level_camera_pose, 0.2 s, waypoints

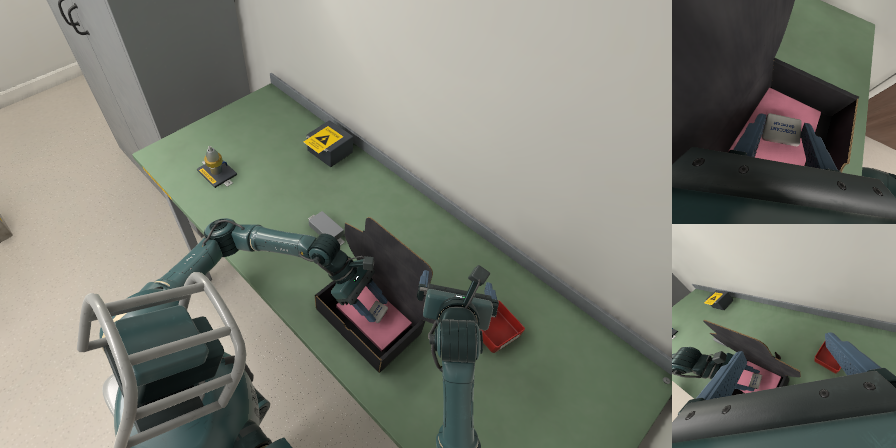R 234 788 466, 22 54 81, 97 -3 -25, 110. L 101 1060 554, 62 67 -40, -54 0 -84, 50. Base. Camera 1136, 0 79 61, 100 0 0
R558697366522554581597497475110 L525765388562567460446500416050 B500500500

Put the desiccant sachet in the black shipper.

L525770388562567460446500416046
